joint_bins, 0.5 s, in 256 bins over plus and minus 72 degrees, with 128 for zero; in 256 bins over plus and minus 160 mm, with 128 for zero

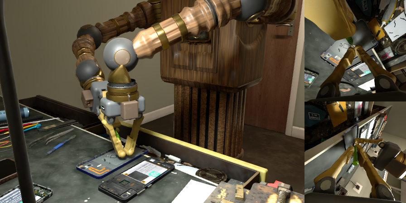R joints 72 22 86 78 -72 -19 -128, 568 64 52, 29 81 -50, 17 47 87, 8. L joints 94 12 57 56 112 66 -72, 593 132 19, 0 0 -100, -94 34 0, 1. Torso joints 333. Camera 989 571 296, -72 -64 -27, -67 74 0

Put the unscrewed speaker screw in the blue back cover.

131 130 127 131 127 128 131 0 128 128 128 128 128 128 128 0 128
